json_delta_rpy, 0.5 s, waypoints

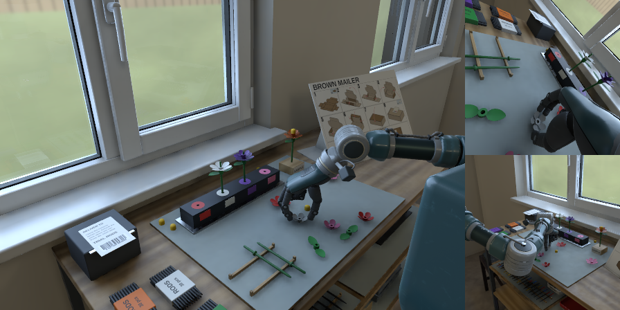R 517 -82 828, 0 0 -100, 59 80 0, 35, tips 15 21 124, 24 71 125, 7 71 126, -10 40 64, -21 39 58. Base. Camera -43 375 1329, 82 -40 -42, -45 -89 -3

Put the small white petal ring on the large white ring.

{"arm": {"position": {"x": 31.9, "y": 30.5, "z": 73.0}, "rotation": {"roll": 0.3, "pitch": -0.2, "yaw": -0.8}, "grip": 0.35, "thumb": {"thumb_x": 1.0, "thumb_y": 2.0, "thumb_z": 0.0}, "index": {"index_x": 0.0, "index_y": -1.0, "index_z": -0.2}, "middle": {"middle_x": -0.7, "middle_y": 0.0, "middle_z": -0.6}, "ring": {"ring_x": -0.1, "ring_y": 0.1, "ring_z": -0.1}, "little": {"little_x": 0.3, "little_y": 0.0, "little_z": -0.1}}, "base": {"forward": -0.2, "left": -0.3, "turn_left": 0.0}}
